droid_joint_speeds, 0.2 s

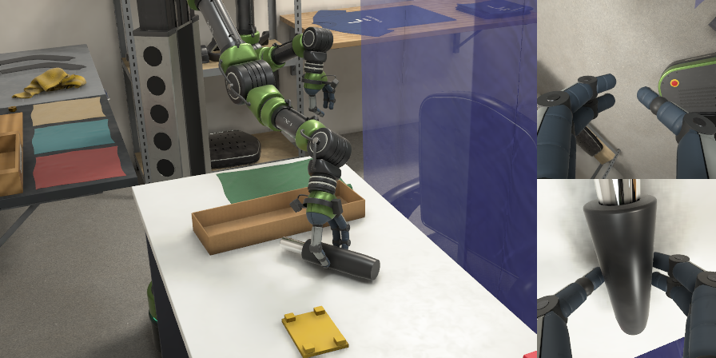R joints 42 40 45 -37 -61 -99, 556 -710 815, 20 -7 -98, 30 95 -1, 44, tips 0 -30 144, 12 31 146, -12 31 146. L joints -28 -10 124 17 -112 101, 362 102 868, 18 38 -91, -37 -83 -42, 22, tips 0 20 145, 12 -19 147, -12 -19 147. Torso joints 626. Base. Camera 830 -1997 1604, -28 87 -42, 96 28 -5

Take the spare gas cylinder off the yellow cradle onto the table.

[0.00, 0.01, 0.00, 0.00, 0.00, 0.00, 0.77, 0.000, 0.013, -0.003, 0.000, -0.019, -0.006, 0.000, -0.016, -0.005, 0.00, 0.00, 0.00, 0.00, 0.00, 0.00, 0.82, 0.000, 0.000, 0.000, 0.000, 0.000, 0.000, 0.000, 0.000, 0.000, 0.000, 0.000, 0.000, 0.00]
